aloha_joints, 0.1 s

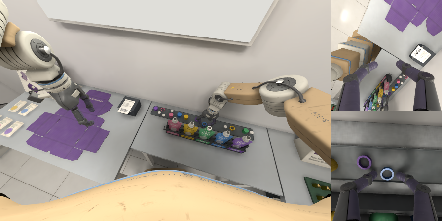R joints 76 14 -128 54 -47 11 -116, 446 -263 23, 0 1 -100, -27 -96 -1, 40, tips 0 -29 146, 0 28 147. L joints 121 45 -103 130 -83 22 12, 308 278 340, 0 0 -100, 95 32 0, 40, tips 0 29 146, 0 -28 146. Torso joints 628. Base. Head 0 55. Camera 89 1 687, 57 0 -82, 0 -100 0
[2.110, 0.786, -1.794, 2.261, -1.453, 0.386, 0.210, 0.31, 0.000, 0.029, 0.146, 0.000, -0.028, 0.146, 1.328, 0.252, -2.235, 0.939, -0.826, 0.199, -2.018, 0.32, 0.000, -0.029, 0.146, 0.000, 0.028, 0.147, 0.628, 0.000, 0.000, 0.000, 0.001, 0.959]

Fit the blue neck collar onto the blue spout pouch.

[2.119, 0.785, -1.790, 2.257, -1.458, 0.398, 0.207, 0.32, 0.000, 0.029, 0.146, 0.000, -0.028, 0.146, 1.306, 0.256, -2.185, 0.918, -0.856, 0.173, -2.055, 0.32, 0.000, -0.029, 0.146, 0.000, 0.028, 0.147, 0.625, 0.000, 0.000, 0.000, 0.002, 0.959]
